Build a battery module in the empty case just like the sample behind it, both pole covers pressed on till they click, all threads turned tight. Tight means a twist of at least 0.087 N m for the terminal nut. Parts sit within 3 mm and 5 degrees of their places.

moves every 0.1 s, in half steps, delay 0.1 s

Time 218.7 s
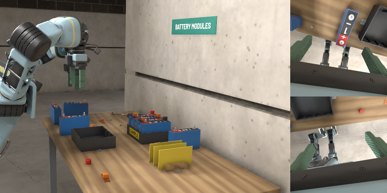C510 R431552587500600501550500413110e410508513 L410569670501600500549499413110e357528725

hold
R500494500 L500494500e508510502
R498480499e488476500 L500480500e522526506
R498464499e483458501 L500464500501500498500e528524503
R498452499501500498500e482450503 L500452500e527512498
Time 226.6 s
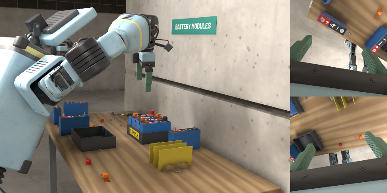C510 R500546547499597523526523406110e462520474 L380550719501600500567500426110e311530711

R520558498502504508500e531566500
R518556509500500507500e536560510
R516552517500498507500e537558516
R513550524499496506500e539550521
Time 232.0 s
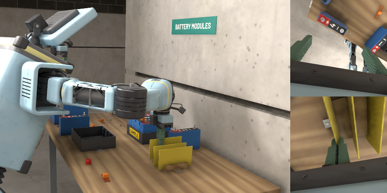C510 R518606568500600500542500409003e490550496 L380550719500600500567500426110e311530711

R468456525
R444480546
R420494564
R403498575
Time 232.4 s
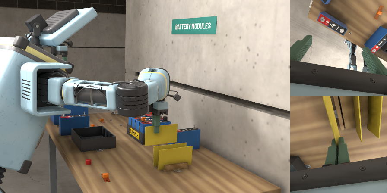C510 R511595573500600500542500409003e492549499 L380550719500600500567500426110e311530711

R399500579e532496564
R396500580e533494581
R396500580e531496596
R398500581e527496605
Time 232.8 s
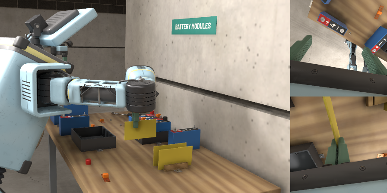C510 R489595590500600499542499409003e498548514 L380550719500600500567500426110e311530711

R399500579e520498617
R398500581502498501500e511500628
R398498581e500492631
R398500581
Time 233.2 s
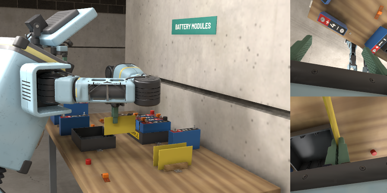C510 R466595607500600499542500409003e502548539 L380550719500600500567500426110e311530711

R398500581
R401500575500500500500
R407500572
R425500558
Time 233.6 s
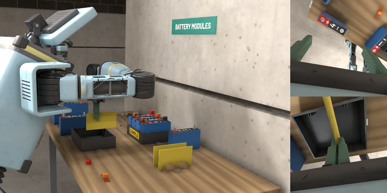C510 R443595623500600499542500409003e497547569 L380550719500600500567500426110e311530711

R448500539
R474500519
R491500506
hold
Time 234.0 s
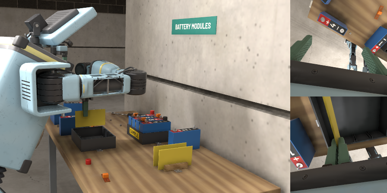C510 R430595632500600500542500409003e490547583 L380550719500600500567500426110e311530711

hold
R501514498e501500498
R499526497
R500522500
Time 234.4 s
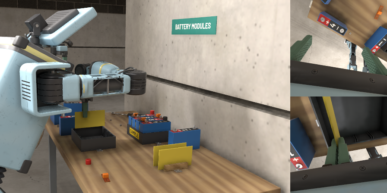C510 R430597632499600500543500409003e490547583 L380550719500600500567500426110e311530711

R502512501
R500506500
R501504498
R498502499500500500500
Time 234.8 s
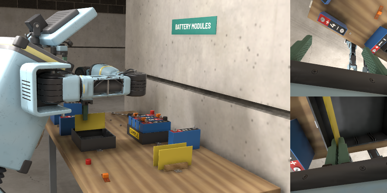C510 R430600632500600500542500409003e490549583 L380550719500600500567500426110e311530711

R498502499
hold
R501502498
R501504498
R500504500
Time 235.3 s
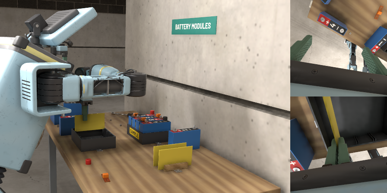C510 R430600632499600500542500409003e490549583 L380550719500600500567500426110e311530711

hold
hold
R502500501
hold
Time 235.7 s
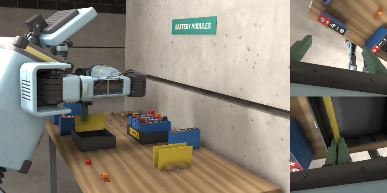C510 R430601632499600500542500409003e490549583 L380550719500600500567500426110e311530711

R500502500
R500510500
R500522500
R500532500
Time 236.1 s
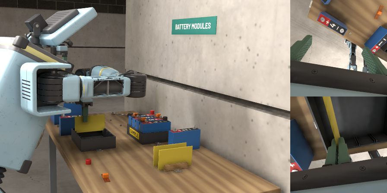C510 R430603632499600500542500409003e490550583 L380550719500600500567500426110e311530711

R500538500
R500534500
R498528499
R498518499
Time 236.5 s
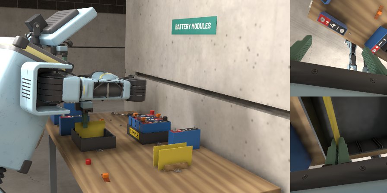C510 R430610632499600500542500409003e490554583 L380550719500600500567500426110e311530711

R500508500
R500504500
hold
hold
R500500500
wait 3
R500500500500500500513
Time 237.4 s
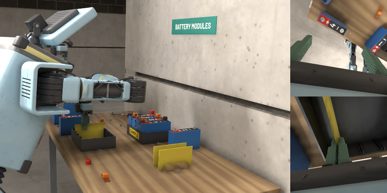C510 R430612632499600500542500409003e490556583 L380550719500600500567500426110e311530711

hold
hold
hold
R500494500
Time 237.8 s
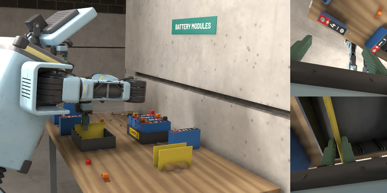C510 R430612632499600500542500409016e490556583 L380550719500600500567500426110e311530711

R500478500
R500454500
R502426501
R509416494
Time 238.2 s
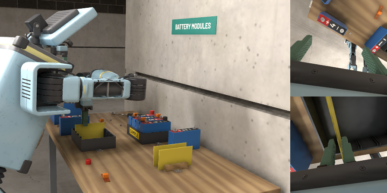C510 R430605632499600500542500409016e490553583 L380550719500600500567500426110e311530711

R526430476
R550454456500500500506
R576478436
R593494420e541496378
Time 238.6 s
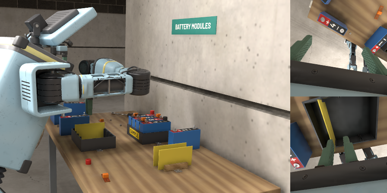C510 R438591626499600500542500409022e494546576 L380550719501600500567500426110e311530711

R597500414
R597500414
R598502415
R598502415
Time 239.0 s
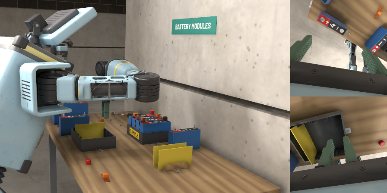C510 R460591608499600501542501409022e502546547 L380550719501600500567500426110e311530711

R598500415
R599500413
R599500413
R598500415
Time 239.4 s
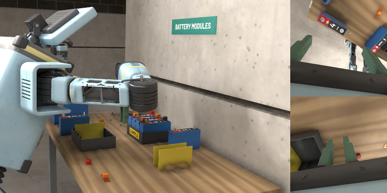C510 R482591589499600500542501409022e499548517 L380550719501600500567500426110e311530711

R598500415
R597500416500502500500
R591500422
R577500434
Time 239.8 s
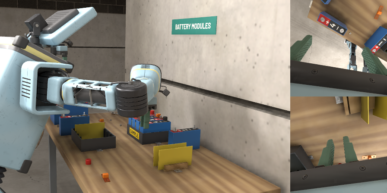C510 R504591571499600501541501409022e491549497 L380550719501600500567500426110e311530711

R553500455
R530500474
R512500491
R503500499
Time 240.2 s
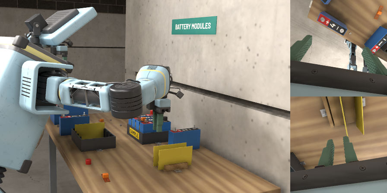C510 R514591562499600500541501409022e487548491 L380550719501600500567500426110e311530711

hold
hold
R515516495
R530534490
R533552487498498499500
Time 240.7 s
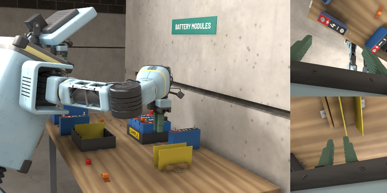C510 R516592562500600500541501409022e487549491 L380550719501600500567500426110e311530711

R530564490
R518568494
R507560497
R501544498
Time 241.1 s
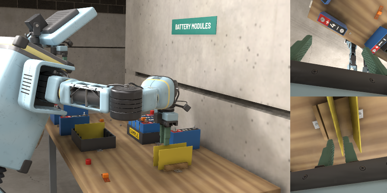C510 R522605560500600500542500409022e487551491 L380550719500600500567500426110e311530711

R498526499
R499512502
hold
R500500500
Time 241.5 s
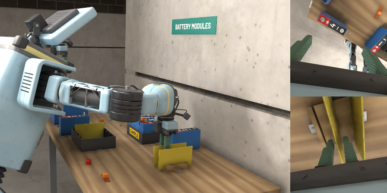C510 R522612560500600500542500409022e487552491 L380550719500600500567500426110e311530711

hold
R500498500500500500479
hold
R500500500
hold
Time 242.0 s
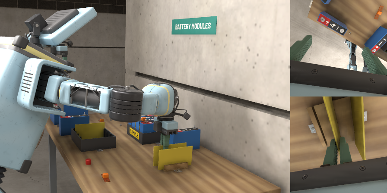C510 R522612560500600499542499409003e487552491 L380550719500600500567500426110e311530711

R499498502
R499482502
R499462502
R498438503
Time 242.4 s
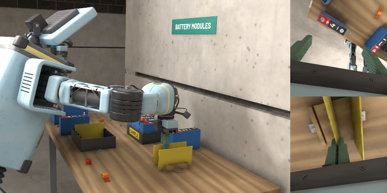C510 R522609559500600499542499409003e487552491 L380550719500600500567500426110e311530711

R496428507
R482444515
R461472530
R432490550
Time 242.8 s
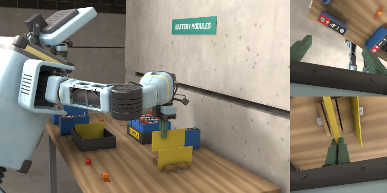C510 R519597562500600500542500409003e487550492 L380550719500600500567500426110e311530711

R411498566
R399500574
R398500576e532504555
R397500578e537504567
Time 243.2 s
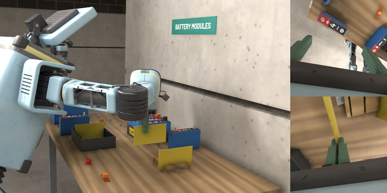C510 R499596576501600499542499409003e491552498 L380550719500600500567500426110e311530711

R397500578e538508584
R398500576e536510599
R397500578e533510611
R397500578e526510623
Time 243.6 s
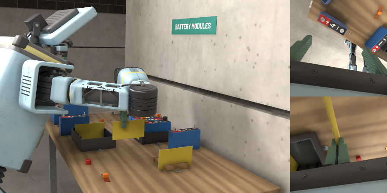C510 R476596592500600499542499409003e499553517 L380550719500600500567500426110e311529711

R397498578e515508633
R397498578e504504640
R401500575e491502639
R405500571503500499500
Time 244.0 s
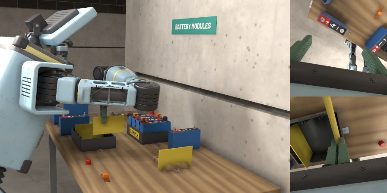C510 R453596609500600499542499409003e502554547 L380550719500600500567500426110e311530711

R414500565
R437504546
R462506528
R484506511
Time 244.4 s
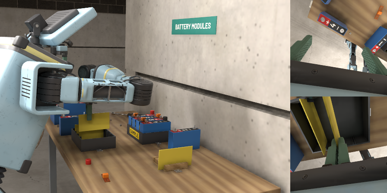C510 R436597621500600500542500409003e496555571 L380550719500600500567500426110e311530711

hold
R500500500500500500500
hold
hold
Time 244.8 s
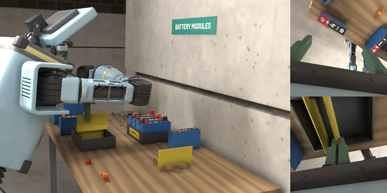C510 R435597621500600500542500409003e495555574 L380550719500600500567500426110e311530711

R500506500
R501510498
R503510499
R502508501
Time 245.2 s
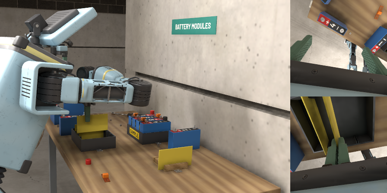C510 R435599621500600500542500409003e495556574 L380550719500600500567500426110e311530711

R500506500
hold
R500502500
R497502501
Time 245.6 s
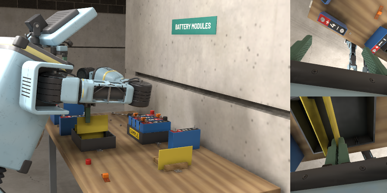C510 R435600621500600500542500409003e495557573 L380550719500600500567500426110e311530711

R498502499
R501502498
R501504498
R500504500
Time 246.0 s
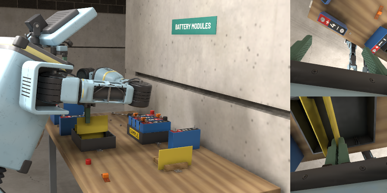C510 R435601621500600500542500409003e495557573 L380550719500600500567500426110e311530711

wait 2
R500500500
hold
R500502500
R500510500
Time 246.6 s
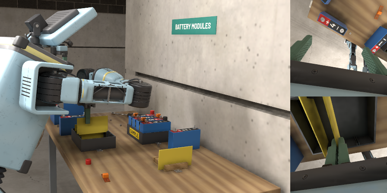C510 R435601621500600500542500409003e495558573 L380550719500600500567500426110e311530711

R500522500
R500532500
R500538500
R500534500
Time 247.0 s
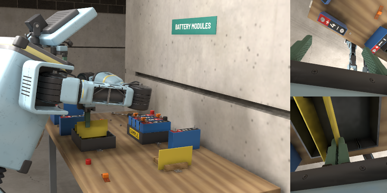C510 R435607621500600500542500409003e495560573 L380550719500600500567500426110e311530711

R500526500
R500518500
R500510500
hold
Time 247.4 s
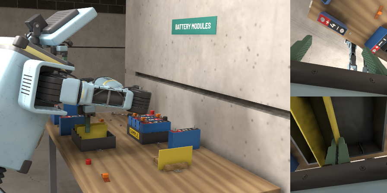C510 R435612621500600500542500409003e494564572 L380550719500600500567500426110e311530711

hold
R500500500
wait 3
R500500500500500500513
hold
hold
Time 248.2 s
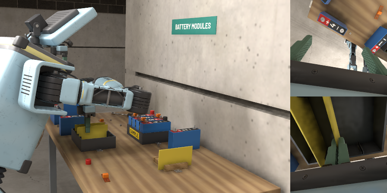C510 R435612621500600500542500409005e494564572 L380550719500600500567500426110e311530711

hold
R500494500
R500478500
R500454500
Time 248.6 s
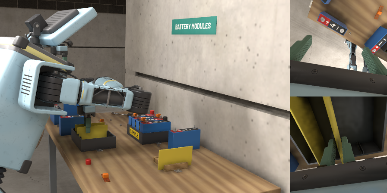C510 R435611621500600500542500409016e494564572 L380550719500600500567500426110e311530711

R500426500
R509416494e509426496
R527430479e517426468
R551452458500500500506e525456431
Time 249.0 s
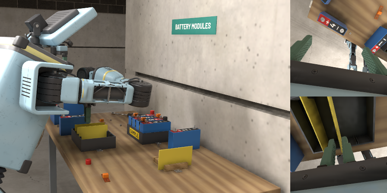C510 R436597621500600500542500409016e495554573 L380550719500600500567500426110e311530711

R574478435e530488392
R591494422
R597500416
R597502416
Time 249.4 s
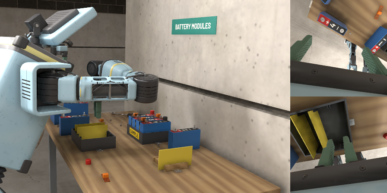C510 R451591609500600501542501409022e502549551 L380550719501600500567500426110e311530711

R597502416
R598500415
R600500416
R600500416
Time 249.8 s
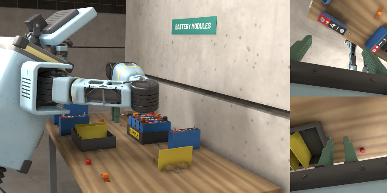C510 R473591591500600501542501409022e500550519 L380550719501600500567500426110e311530711

R600500416
R600500416
R597500416
R598500419
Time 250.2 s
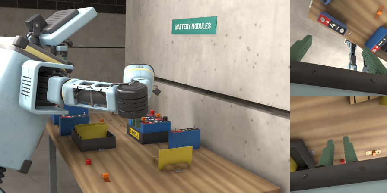C510 R496591572500600501542501409022e490550496 L380550719501600500567500426110e311530711

R590500424
R577500434
R553500455
R531502476
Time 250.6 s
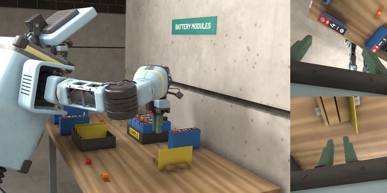C510 R515591556500600501542500409022e483548486 L380550719501600500567500426110e311530711

R514500492498502499500
hold
R499500502500500500500
hold
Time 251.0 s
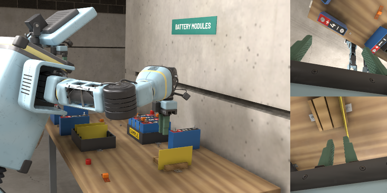C510 R520591553500600500541500409022e483548486 L380550719500600500567500426110e311530711

hold
R514514492
R529532487
R532552486
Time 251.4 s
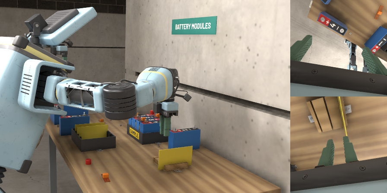C510 R522593552500600500541500409022e483548486 L380550719501600500567500426110e311530711

R526566488
R514566492
R504558498
R500542500
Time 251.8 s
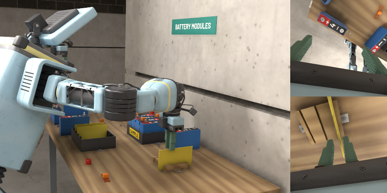C510 R526607550500600500541500409022e483550486 L380550719500600500567500426110e311530711

R500526500500500500500
R500514500
hold
hold
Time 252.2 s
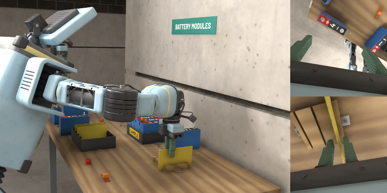C510 R526612550500600500541500409022e483551486 L380550719500600500567500426110e311530711

hold
R500498500500500500479
hold
hold
hold
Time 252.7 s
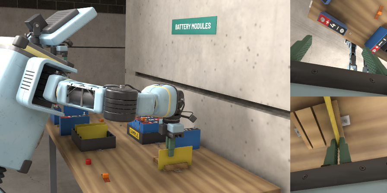C510 R526612550500600500542500409003e483551486 L380550719500600500567500426110e311530711

R500490500
R500474500
R500452500
R499432502
